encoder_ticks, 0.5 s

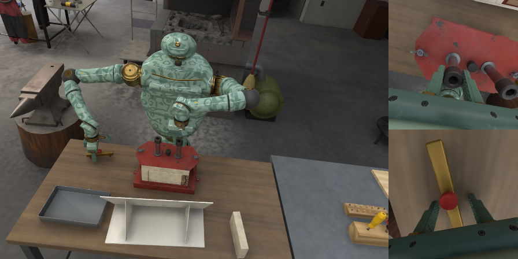R joints 62 85 -88 122 87 -73 -42, 328 -401 19, 1 0 -100, 97 26 1, 58. L joints 123 23 -104 114 135 -92 115, 404 55 250, 1 0 -100, 1 -100 0, 33. Torso joints 285. Base. Camera 1342 89 1108, -78 2 -63, -6 99 10
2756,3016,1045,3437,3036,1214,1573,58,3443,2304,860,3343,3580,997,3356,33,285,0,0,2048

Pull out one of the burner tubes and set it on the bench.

2808,3072,1109,3510,3154,1102,1606,58,3465,2305,868,3336,3614,983,3351,23,285,0,0,2048
